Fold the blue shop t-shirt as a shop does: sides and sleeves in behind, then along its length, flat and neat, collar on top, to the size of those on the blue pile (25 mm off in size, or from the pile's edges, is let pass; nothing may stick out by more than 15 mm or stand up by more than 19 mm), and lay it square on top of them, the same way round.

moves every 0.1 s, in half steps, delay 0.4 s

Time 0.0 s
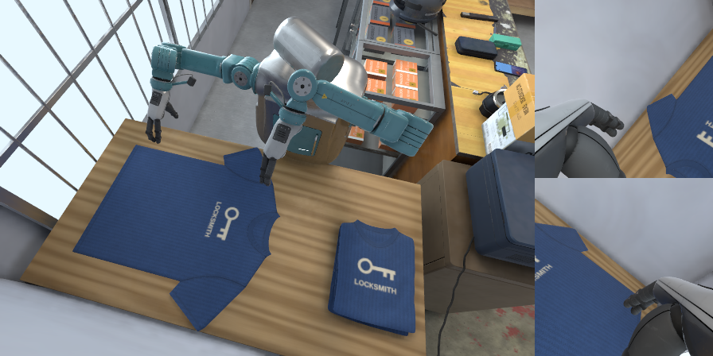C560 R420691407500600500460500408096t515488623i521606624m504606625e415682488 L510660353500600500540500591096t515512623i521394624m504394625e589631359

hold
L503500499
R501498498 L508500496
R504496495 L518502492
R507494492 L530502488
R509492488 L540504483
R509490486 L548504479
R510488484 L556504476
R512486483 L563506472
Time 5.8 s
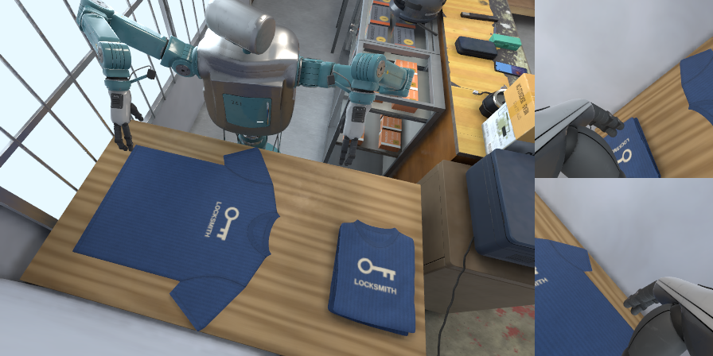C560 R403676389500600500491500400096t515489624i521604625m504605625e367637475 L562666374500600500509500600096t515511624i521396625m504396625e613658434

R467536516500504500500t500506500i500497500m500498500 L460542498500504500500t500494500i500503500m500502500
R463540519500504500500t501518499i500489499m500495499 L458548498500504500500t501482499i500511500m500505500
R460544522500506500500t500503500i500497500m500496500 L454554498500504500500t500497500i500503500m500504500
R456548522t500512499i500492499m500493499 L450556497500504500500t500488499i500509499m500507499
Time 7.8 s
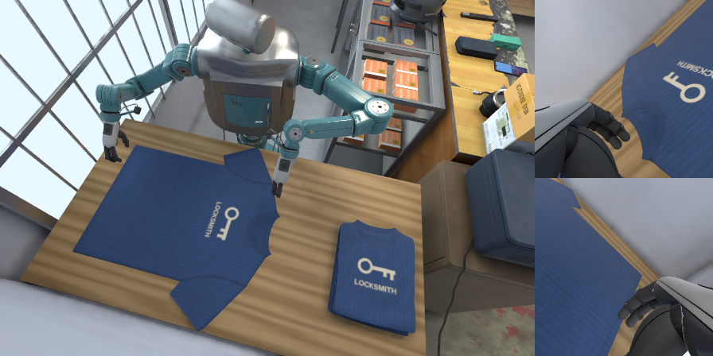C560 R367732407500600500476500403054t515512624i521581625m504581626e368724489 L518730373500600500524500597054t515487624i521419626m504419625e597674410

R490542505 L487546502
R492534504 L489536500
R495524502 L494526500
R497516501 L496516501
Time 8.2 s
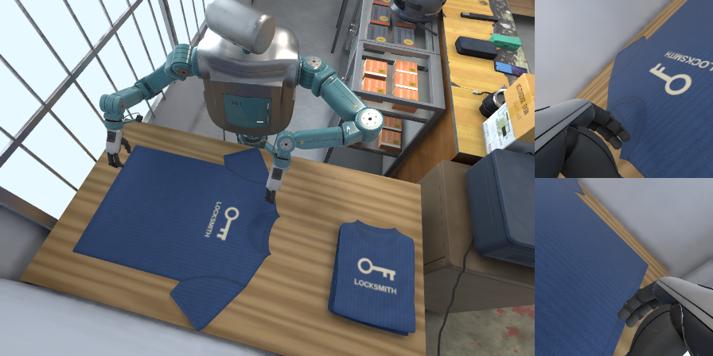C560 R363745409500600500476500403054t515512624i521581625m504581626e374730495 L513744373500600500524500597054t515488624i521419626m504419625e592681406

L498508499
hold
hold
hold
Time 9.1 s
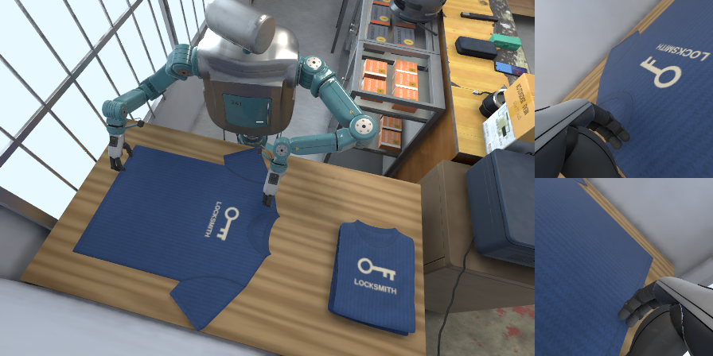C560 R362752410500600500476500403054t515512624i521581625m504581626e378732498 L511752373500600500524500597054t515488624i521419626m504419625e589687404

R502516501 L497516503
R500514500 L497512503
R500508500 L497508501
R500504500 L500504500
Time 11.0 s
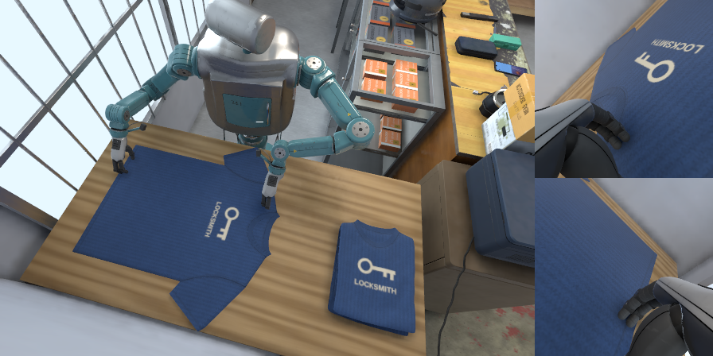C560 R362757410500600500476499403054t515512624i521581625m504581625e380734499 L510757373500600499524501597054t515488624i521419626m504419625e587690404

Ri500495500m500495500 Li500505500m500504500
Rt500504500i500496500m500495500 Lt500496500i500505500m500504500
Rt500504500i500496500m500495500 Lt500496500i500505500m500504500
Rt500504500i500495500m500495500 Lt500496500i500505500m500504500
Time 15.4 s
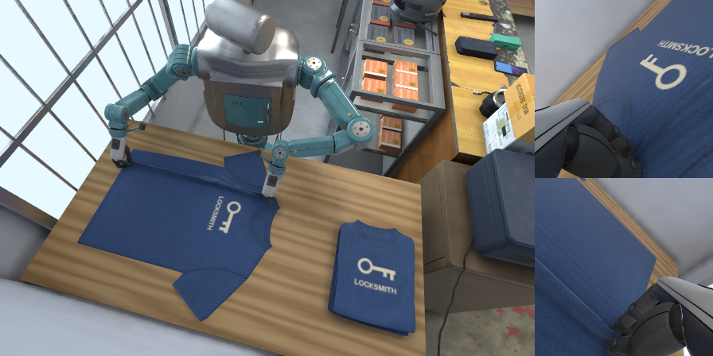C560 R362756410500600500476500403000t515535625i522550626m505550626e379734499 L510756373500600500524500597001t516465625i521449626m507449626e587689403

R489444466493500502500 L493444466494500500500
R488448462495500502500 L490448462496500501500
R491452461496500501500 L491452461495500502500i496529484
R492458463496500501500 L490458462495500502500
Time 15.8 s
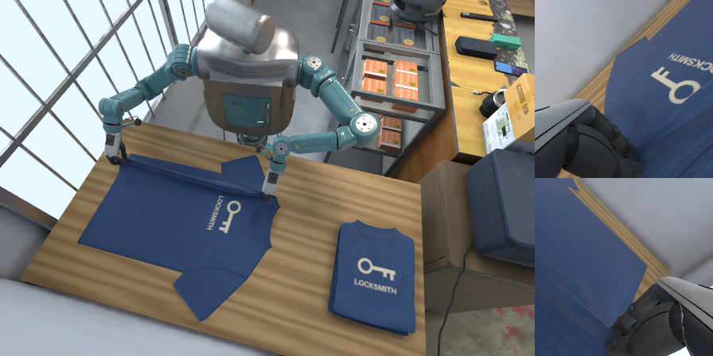C560 R361745407500600498476498403000t515535625i522550626m505550626e374730494 L510745370499600498524502597001t516465625i521449626m507449626e588684404

R492466469496500501500 L493464468496500501500
R494476476496500501500 L494476476
R495484483 L495484483497500501500
hold
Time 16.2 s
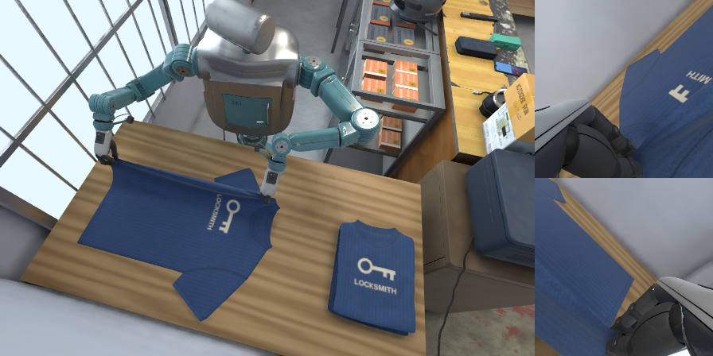C560 R358734399498600494476494403000t515535625i522550626m505550626e368724486 L508734362499600494524506597001t516465625i521449626m507449626e587678403

L501498498
R500500500
hold
hold
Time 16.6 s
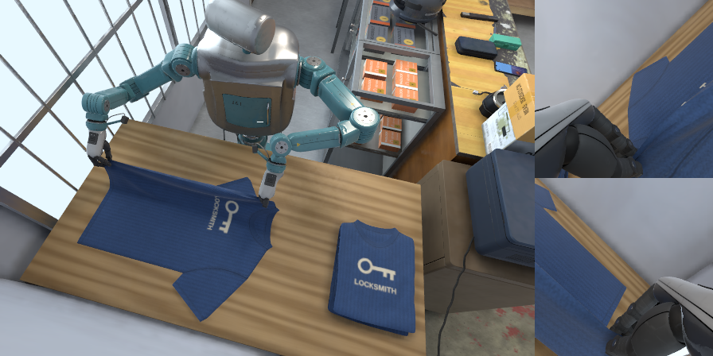C560 R357728393498600492476492403000t515535625i522550626m505551626e365720482 L506728356498600492524508597001t516465625i522449626m507449626e585675402

hold
hold
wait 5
R499496496 L499496496
R497490490497500501500 L500490489498500499500
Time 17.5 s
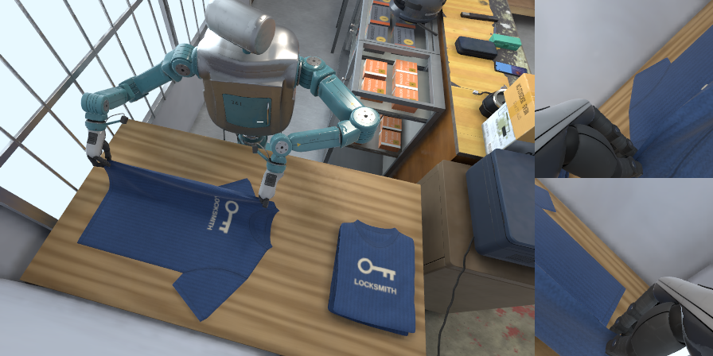C560 R357728393498600492476492403000t515535625i522550626m505551626e365720481 L507728356498600492524509597001t516465625i522449626m507449626e585675402

R495480483 L496480482
R494472476497500501500 L494470476496500501500e491482497
R491462467496500501500 L493462468495500502500e489480496
R490456462494500500500 L490456462495500502500e487482495
R490450458493500502500 L490450456493500502500e483482494
R487446453493500502500 L489446454493500502500e482474496
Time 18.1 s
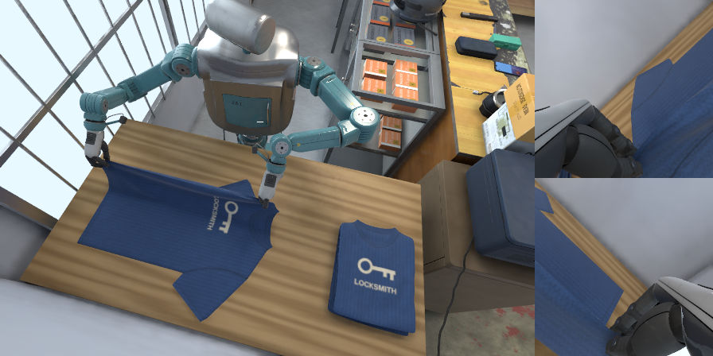C560 R357726391498600491476491403000t515535625i522550626m505551626e364718480 L506726354498600491524509597001t516465625i522449626m507449626e584675401

R486442450493500502500 L488444451493500502500e477476494
R487440448493500502500 L487440448493500502500
R487440448493500502500 L489440447493500502500
R485440448490500503500 L489440447493500502500
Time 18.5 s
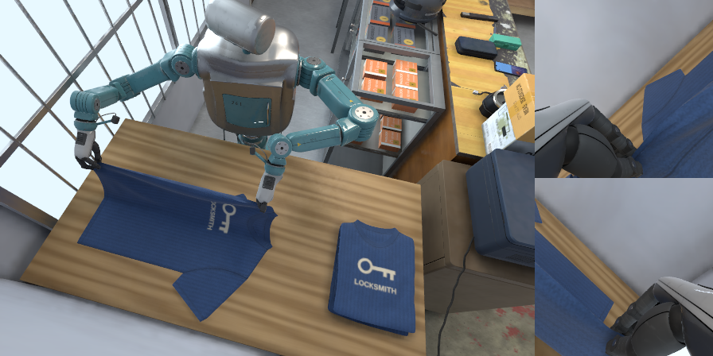C560 R355717383497599487476487404000t515535625i522550626m505551626e360711473 L504717346497599487524513596001t516465625i522449626m507449626e581670400

R486440450490500503500 L489442449493500502500
R488444451493500502500 L487446453493500502500
R489448455493500502500 L490448456493500502500
R489452460493500502500 L492452459493500502500
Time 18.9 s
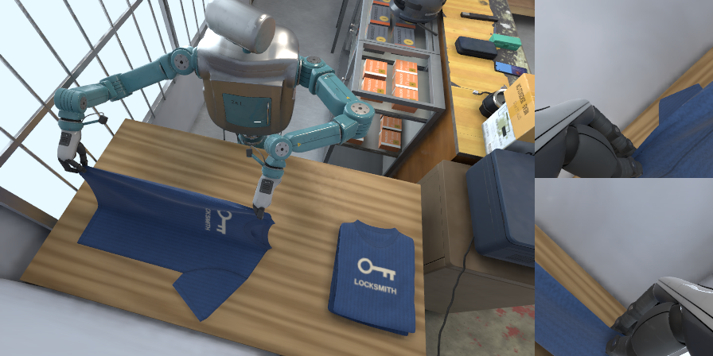C560 R352704372496599483476483404000t515535625i522551626m505551626e358701463 L502704335496598483523518596001t516465625i522449626m507449626e576666399

R491458467 L493460466494500500500
R493466472495500502500 L493468472496500501500
R497478480 L495478479496500501500
R496486488 L498486489
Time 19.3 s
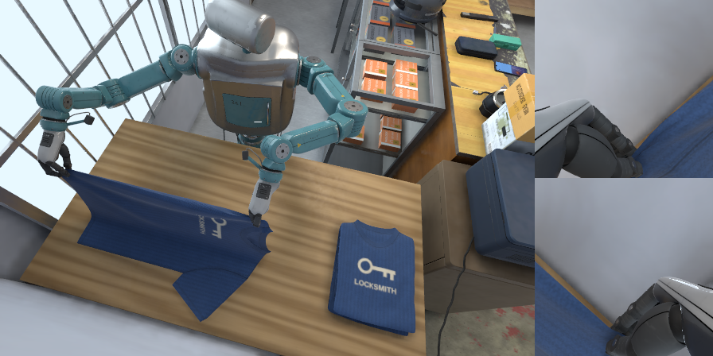C560 R349693361495598478477478405000t515535625i522551626m505551626e361697450 L499692324494598479523522595001t516465625i522449626m507448626e569662397

R498492495 L499492496
Le501494503
hold
L500500500
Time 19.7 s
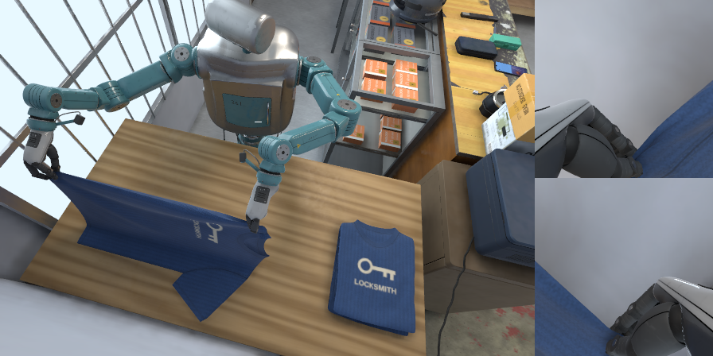C560 R347685355494597476477475406000t515535625i522551626m505551626e364692442 L498685318494597476523525594001t516465625i522449626m507448626e563660396

hold
R500500500
hold
hold
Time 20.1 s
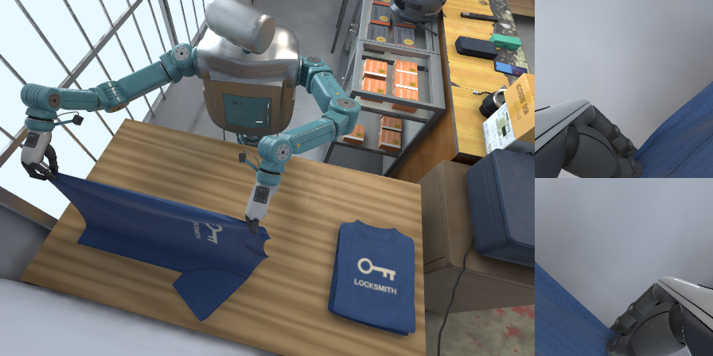C560 R347684354494597475477475406000t515535625i522551626m505551626e365692441 L497684317494597475523526594001t516465625i522449626m507448626e563659397

hold
hold
hold
hold
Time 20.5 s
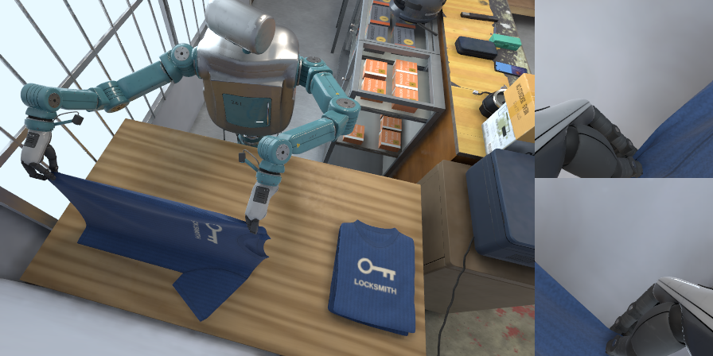C560 R347684354494597475477474406000t515535625i522551626m505551626e365692441 L497684317494597475523526594001t516465625i522449626m507448626e563659397

hold
hold
hold
hold
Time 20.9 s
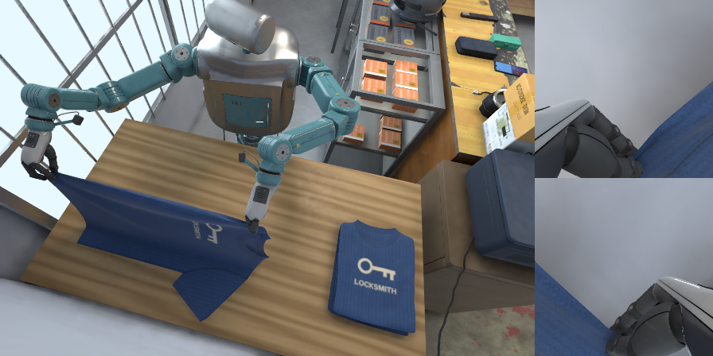C560 R347684354494597475477474406000t515535625i522551626m505551626e365692441 L497684317494597475523526594001t516465625i522449626m507448626e563659397

hold
R499502502 L502502501
R499504502 L501504503
R501508504 L501508504
R502512505 L501512504
R502518507 L502518507
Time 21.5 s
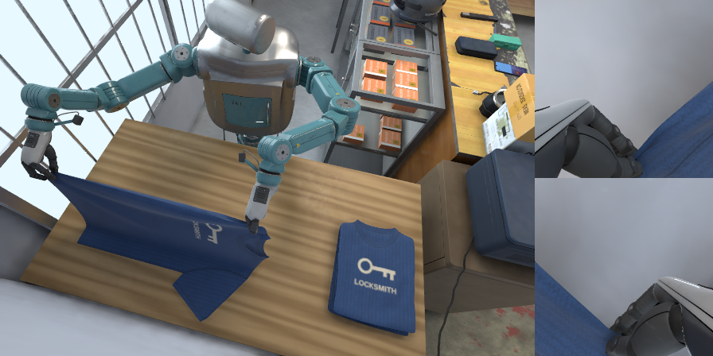C560 R347684354494597475477474406000t515535625i522551626m505551626e365692441 L497684317494597475523526594001t516465625i522449626m507448626e563659397

R503520510 L503522510
R502526511 L505526510
R502528513 L504528512
R503532514 L503532514
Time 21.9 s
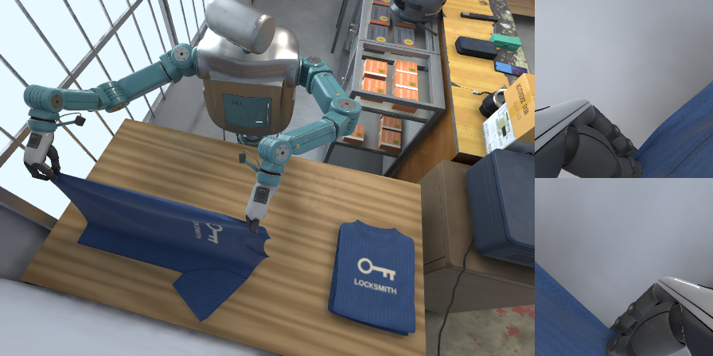C560 R347687355494597475477474406000t515535625i522551626m505551626e364693443 L497687318494597475523526594001t516465625i522449626m507448626e564660396

R505536517 L505536517
R504538518 L506538519e518510502
R505538521 L505538521e521506506
R506540525 L506538524e520514503
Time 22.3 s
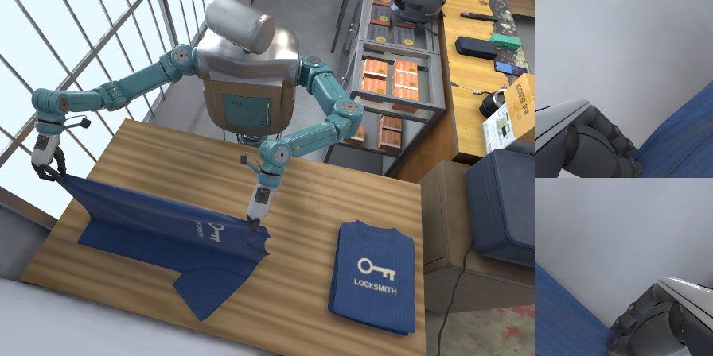C560 R348692358494597475477474406000t515535625i522551626m505551626e363697447 L498692321494597475523526594001t516465625i522449626m507448626e567662397

R507540528 L507542528e522518504
R506542530 L508542531
R507542532 L507540532
R509542535 L509542535
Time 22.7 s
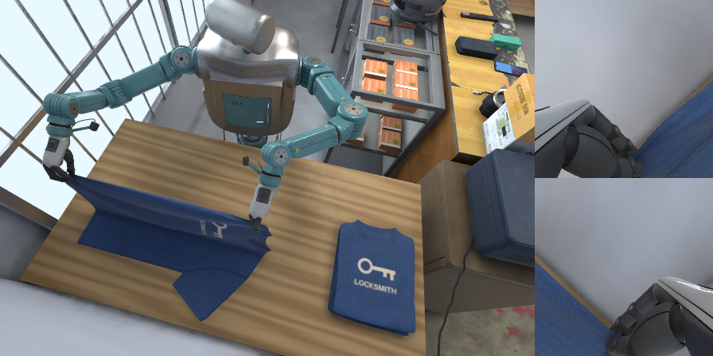C560 R349701362493597475477474406000t515535625i522551626m505551626e361701454 L499700325494597475523526594001t516465625i522449626m507448626e571665397

R508542537 L510544538
R509544539e509534546 L509544539
R510544542 L511544540
R510544542 L510544542
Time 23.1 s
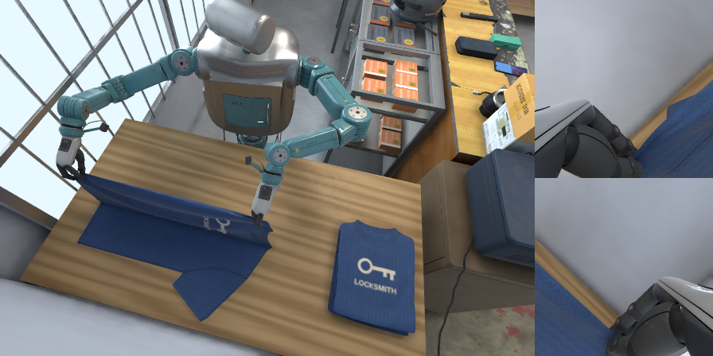C560 R351710368493597475477474406000t515535625i522551626m505551626e359705465 L501710332494597475523526594001t516465625i522449626m507448626e576669398

R510544542 L510544542
R510544542 L510544542
R510544542 L510542542e518518509
R508544541 L510544542e516516508
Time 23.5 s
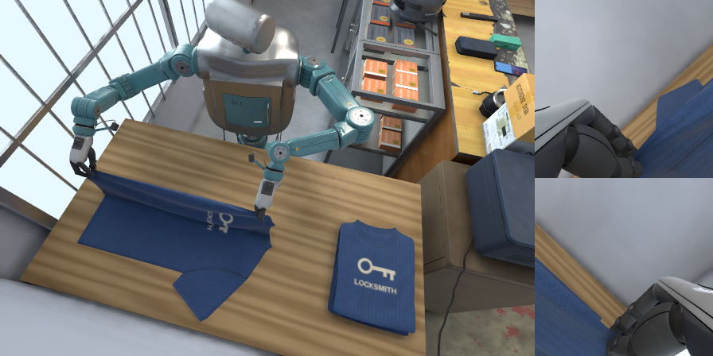C560 R353719377494597475477474406000t515535625i522551626m505551626e360711475 L503719340494597475523526594001t516465625i522449626m507448626e581673400

R508544541 L511544540
R508542541 L511544540
R509542539 L512540538
R509540539 L511540540
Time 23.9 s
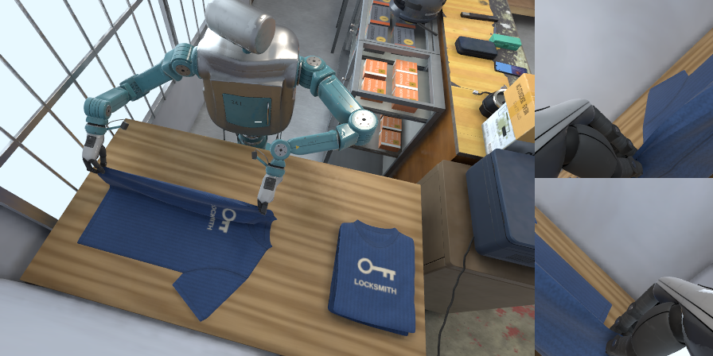C560 R355728386494597475477474406000t515535625i522551626m505551626e365720484 L505728349494597475523526594001t516465625i522449626m507448626e585678401

R510538538 L509538539
R510536538 L510536538
R510534538 L509534535e509514505
R510532538 L508532537
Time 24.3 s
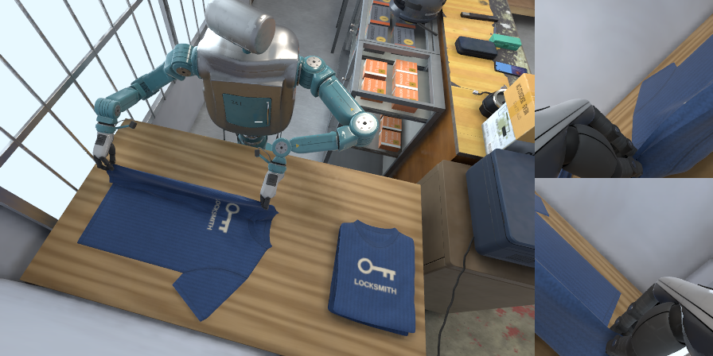C560 R357738395494597475477474406000t515535625i522551626m505551626e372728493 L507738358494597475523526594001t516465625i522449626m507448626e588683403

R509528535 L509526535
R509524533 L509526535
R510524531 L507524532
R509522529 L506522530
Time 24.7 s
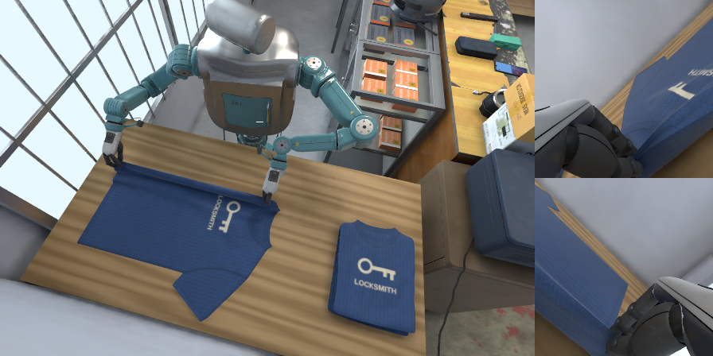C560 R359745403494597475477474406000t515535625i522551626m505551626e379732502 L509745366494597475523526594001t516465625i522449626m507448626e590688405

R507518526 L505518527
R506514524 L504516525
R505514521 L505512521
R504512518 L504512518
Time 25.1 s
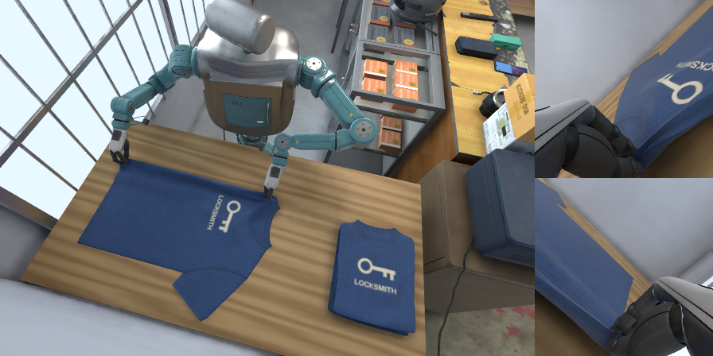C560 R361751410494597475477474406000t515535625i522551626m505551626e385734509 L511750373494597475523526594001t516465625i522449626m507448626e591692407

R503508514 L503508514
R503506510 L501506509
R502504505 L501504504
R501502503
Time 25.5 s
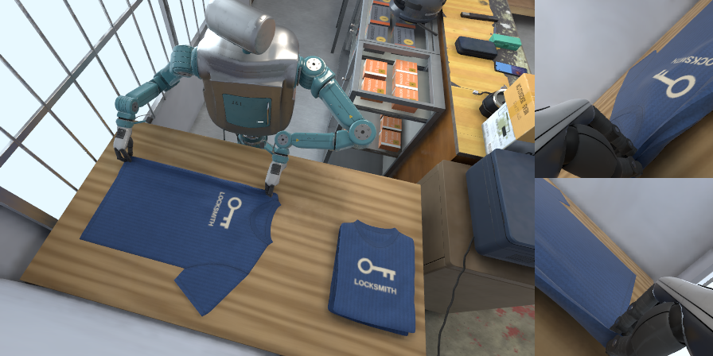C560 R362754415494597475477474406000t515535625i522551626m505551626e390734515 L512754378494597475523526594001t516465625i522449626m507448626e592696408

L501500503
hold
L500500500
Le497494497
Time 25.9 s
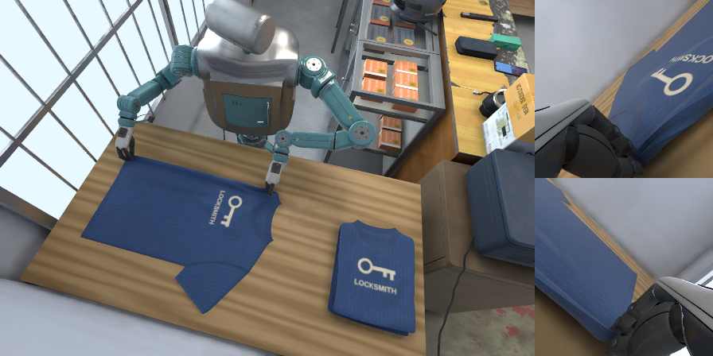C560 R363755417494597475477474406000t515535625i522551626m505551626e392734517 L512755380494597475523526594001t516465625i522449626m507448626e592697408

Rt505542478i496473485m500486492 Lt504458478i496528485m498514492
Rt503527488i498487494m500498496 Lt502474488i498513494m498504496
Rt500497498i500514501m499514500 Lt499503498i500488500m498485500
Rt500477500i500529501m498526501 Lt499523499i499472499m498474500
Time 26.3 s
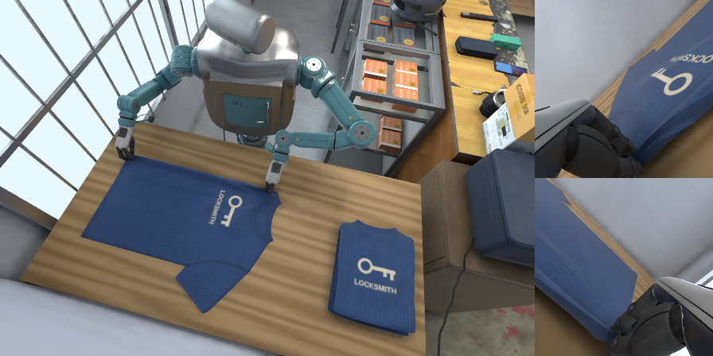C560 R363755417494597475477474406000t515535625i522551626m505551626e392734517 L512755380494597475523526594001t516465625i522449626m507448626e592697409

Rt500472500i499526500m499522500 Lt499527500i499471499m499478500
Rt500479500i499520498m500517499 Li499479499m499483499
Rt500492499i499507498 Lt500508499i500493499m500492499
Rt500499500 Lt500501500i500499500m500496500
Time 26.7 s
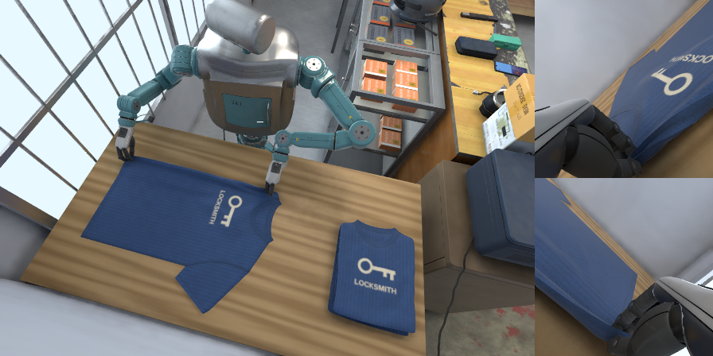C560 R363755417494597475477474406007t515536624i522557626m505559626e392734517 L512755380494597475523526594008t516465624i522443626m505440626e592696408

hold
hold
hold
hold
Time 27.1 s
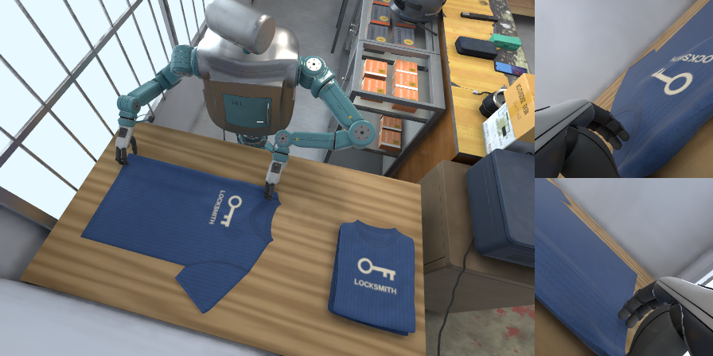C560 R363755417494597475477474406054t515512624i521581625m504581625e392734517 L512755380494597475523526594055t515489624i521418625m504419625e592696408

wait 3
R499498502 L499498502
R501496503 L501496503
R501494503 L501494503
R501494503 L502494501
R500492500503500499500 L500490500502500501500
R499488497 L498486499504500499500
R499480497504500499500 L498482499505500498500
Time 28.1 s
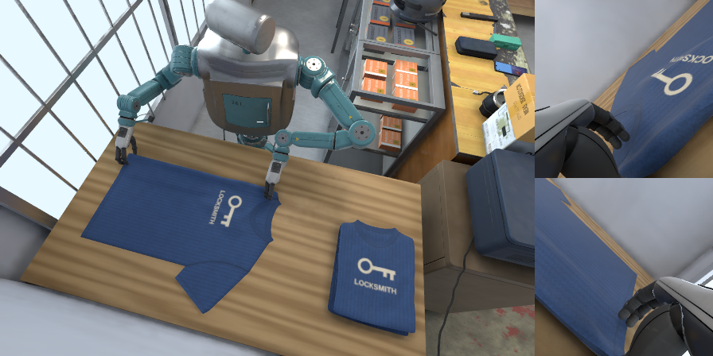C560 R363754417494597475477474406054t515512625i521581625m504581625e392734517 L512754380494597475523526594055t515488624i521418625m504418625e592696408

R500476500507500498500 L500476500505500498500
R501468498507500498500 L501470498507500498500
R499464497507500498500 L499464496507500498500
R498462493507500498500 L498460493509500499500e499466496
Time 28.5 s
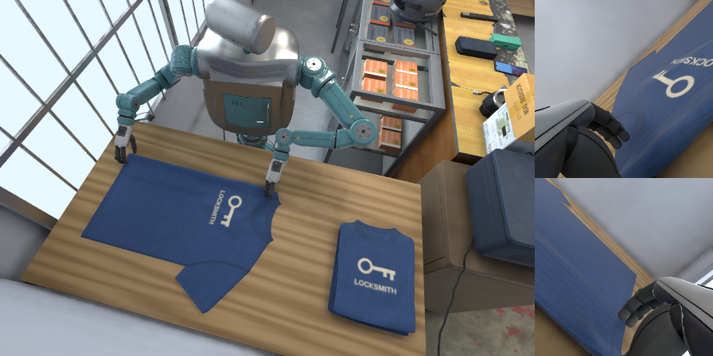C560 R363752417494597476477475406054t515512625i521581625m504581625e391733517 L512752380494597476523524594055t515488624i521418625m504418625e592695408

R498458489508500496500 L497458490509500499500e496460494
R497456484510500497500 L497456484510500497500
R494456481510500497500 L495456479510500497500
R494454476509500499500 L494456475510500497500
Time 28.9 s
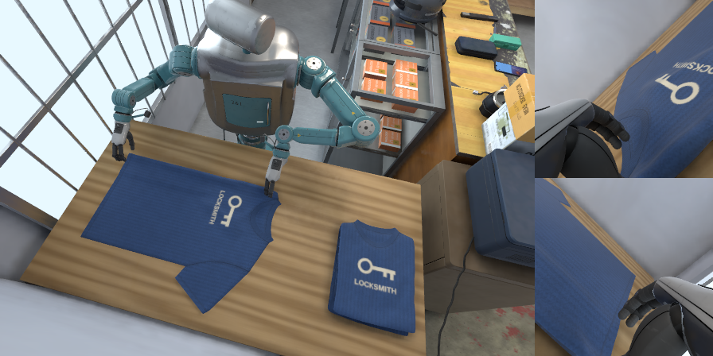C560 R363746417495598481476480405054t515512625i521581625m504581625e385730514 L512746380495598481524520595055t515488624i521418625m504418625e593690407

R493456472509500499500 L493456472510500497500
R494458470510500497500 L493458472509500499500
R491460471510500497500 L491460471509500499500
R493464472507500498500 L493464472507500498500
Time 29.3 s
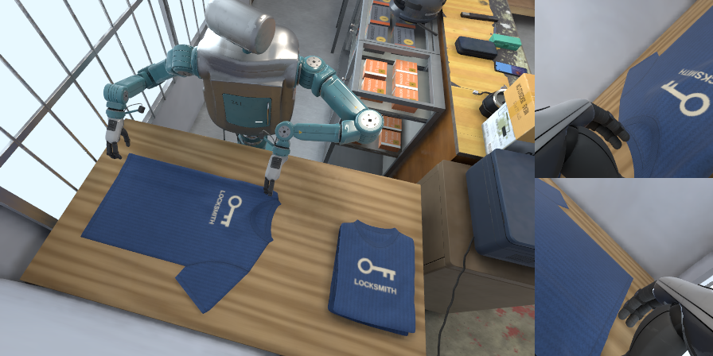C560 R362737414497599487476487404054t515512625i521581625m504581625e375725507 L512737377497599488524513596055t515488624i521418625m504418625e592682406

R494468475507500498500 L494468475507500498500
R496472477507500498500 L496472477505500498500
R494478481 L496478482504500499500
R497486486503500499500 L497484486503500499500e492484497
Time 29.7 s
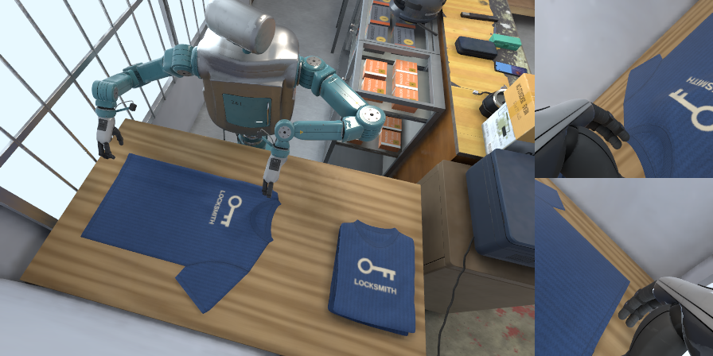C560 R361728408499600495476495403054t515512625i521581625m504581625e365715498 L510728372498600495524506597055t515488624i521418625m504418625e590676405

R499490491 L496490492
L499496497
hold
hold
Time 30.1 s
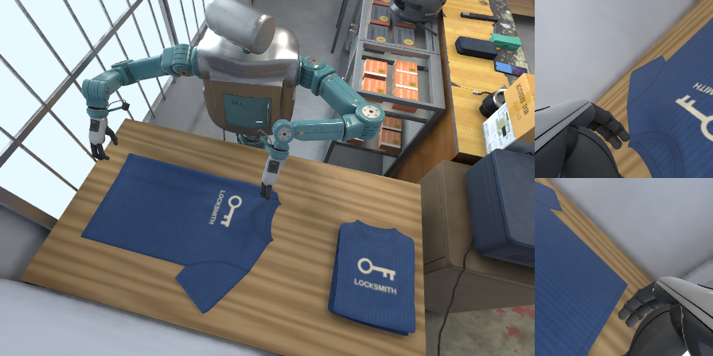C560 R360722404500600499476499403054t515512625i521581625m504581625e359707492 L509722367500600499524501597055t515488624i521418625m504418625e588673404

R500500500 L499500497
R496502492 L497502490
R494506481 L494504481
R491508465 L491508467
R491512450 L486514450
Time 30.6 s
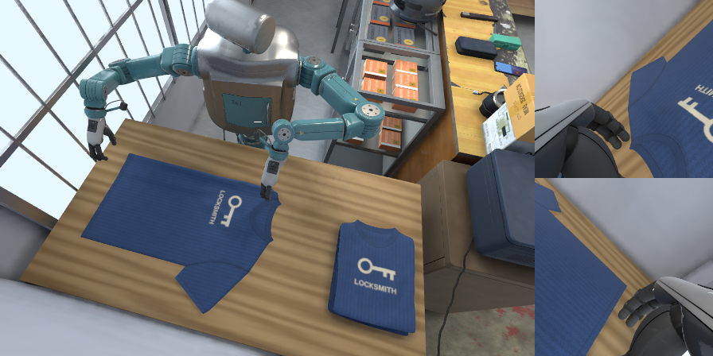C560 R360721402500600500476500403054t515512625i521581625m504581625e358705490 L509721366500600500524500597055t515488624i521418625m504418625e587671404

R487516436 L483518436
R484522426 L478522426
R479528422e488360447 L476526419e454512479
R476532421e503346427 L477532417e449514477
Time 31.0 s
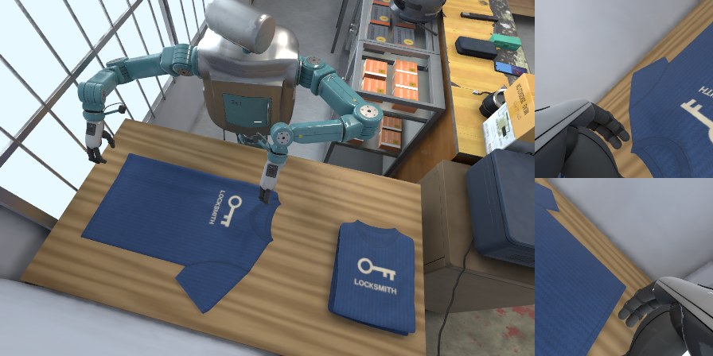C560 R358722398500600500476500403054t515512625i521581625m504581625e357701488 L508721362500600500524500597055t515488624i521418625m504418625e585672402

R478538420e520380405 L476540419e449522481
R483546419e527432397 L478548422e443528481
R486556427 L479554429
R488564438 L482562438
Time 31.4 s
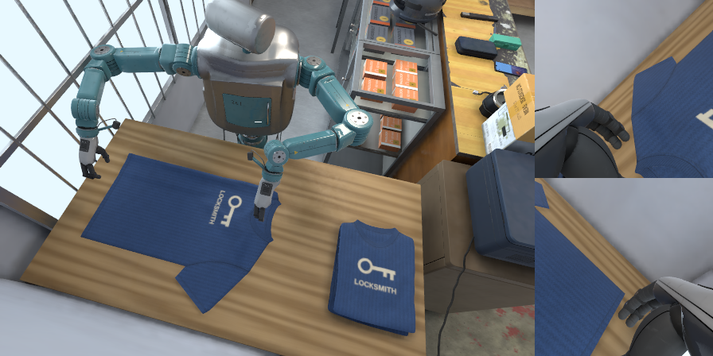C560 R355726384500600501476501403054t515512625i521581625m504581625e353680479 L503726347500600500524500597055t515488624i521418625m504418625e577675398

R491566450 L484566450
R494566459 L487566459
R495560468 L490560469
R494552475 L493552474
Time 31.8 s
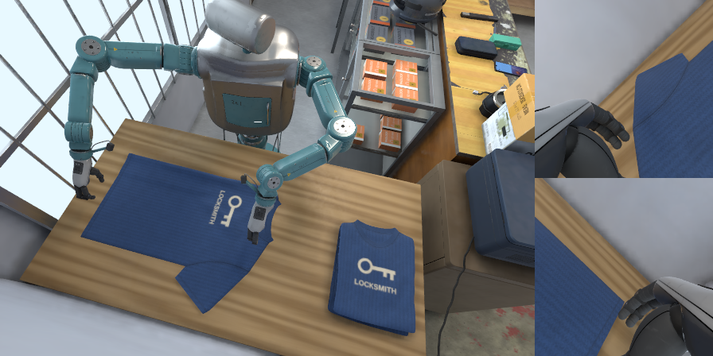C560 R351736367500600501476501403054t515512625i521581625m504581625e358662459 L498736330500600500524500597055t515488624i521418625m504418625e565680394

R496538482 L495536483
R498526489 L497524490
R499518496 L499518496
R500514500 L499516497
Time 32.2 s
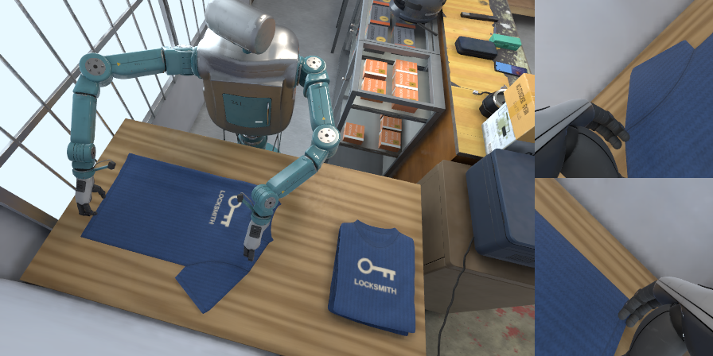C560 R349749358500600500476500403054t515512625i521581625m504581625e363667445 L496749321500600500524500597055t515488624i521418625m504418625e555689393

R500512500 L500512500
R500510500 L500510500
R500506500
hold
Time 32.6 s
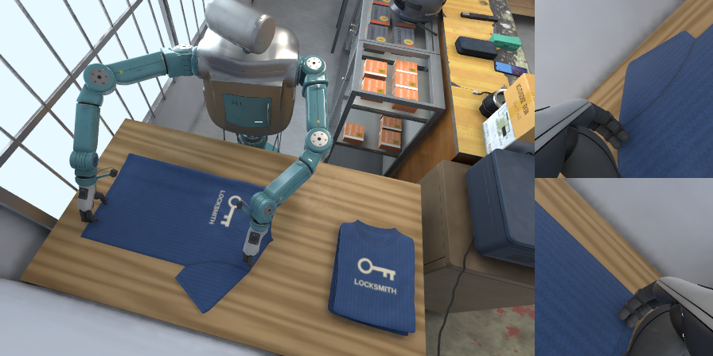C560 R348756355500600500476500403054t515512625i521581625m504581625e364672441 L495756318500600500524500597055t515488624i521418625m504418625e551693394

L500504500502500501500
Lt501499500
Ri501500500
Rt500504499i501497500m500498500 Lt500496500i500503500m500503500
